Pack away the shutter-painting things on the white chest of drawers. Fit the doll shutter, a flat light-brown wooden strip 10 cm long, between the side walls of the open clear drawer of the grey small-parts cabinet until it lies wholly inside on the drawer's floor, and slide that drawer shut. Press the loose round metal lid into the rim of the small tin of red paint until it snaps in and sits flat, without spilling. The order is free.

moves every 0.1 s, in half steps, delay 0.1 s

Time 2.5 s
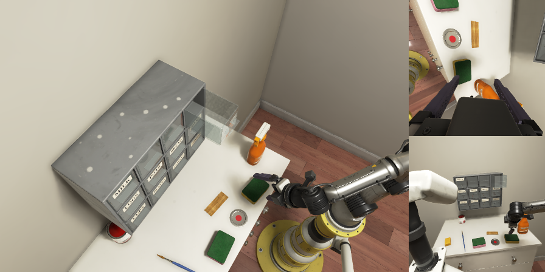C558 R546737345463580546451441564080e636665339

R485524484481520524500
R485526484480520522500
R485526484478518524500
R483526486480518525500
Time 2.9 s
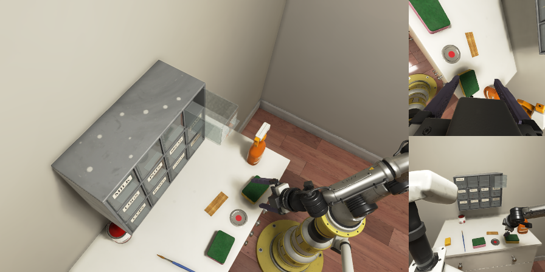C558 R543742342456580542469443576080e635666338

R485524484481520524500
R485524484481520524500
R485524484480518522500
R485524484480518522500
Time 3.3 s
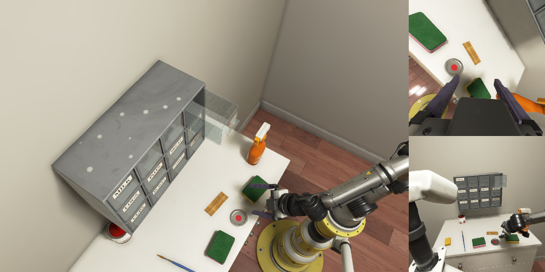C558 R539748339447576537494453588080e634667338

R485524487480520525500
R485524487480520525500
R483522486481520524500
R485524484480518522500
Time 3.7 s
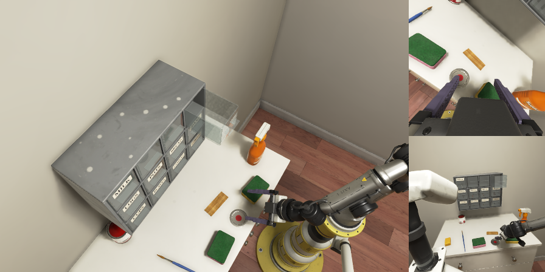C558 R536753336439572534512465593080e632669337

R486524486478518524500
R485522487480520525500
R486522488481520524500
R487520490481518521500
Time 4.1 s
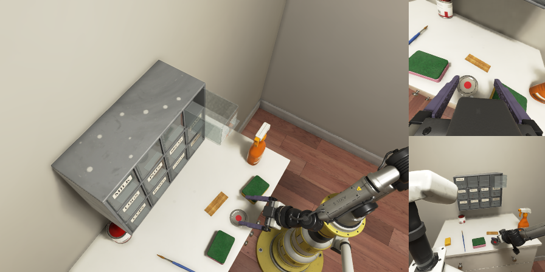C558 R532759332431564534532485594080e629674336

R489516491486514517500
R492512491490510513500
R496508496491506508500
R499504499
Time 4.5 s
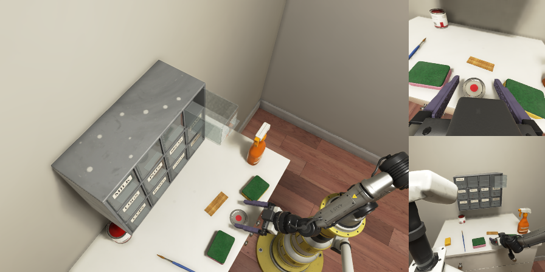C558 R530762331427559535542499591080e627679334

hold
hold
R500500500501500501500
R499506501504500507500
R499512501508500514500
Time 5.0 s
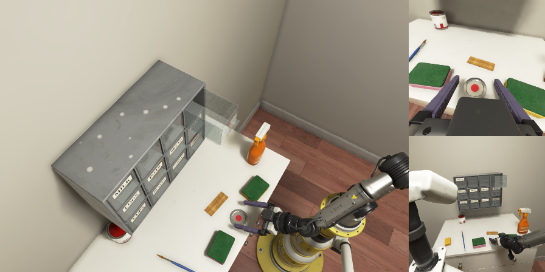C558 R530762331426558534543500591080e627680334

R497516500510500519500e486524488
R496516499510500519500
R497516500510502519500
R497514500508500517500
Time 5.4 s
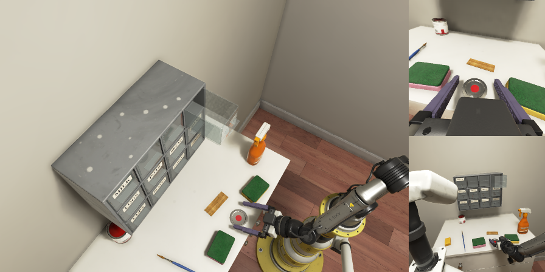C558 R530765331421548538543500590080e625685332

R497518500507500513500
R499522499503500509500
R500520500501500504500
R500516500
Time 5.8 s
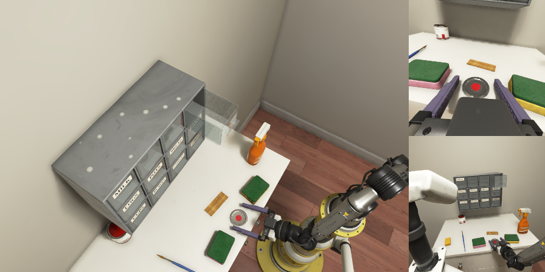C558 R529769331416536540543500590080e621690330

R500512500
hold
hold
R500502500500500500460
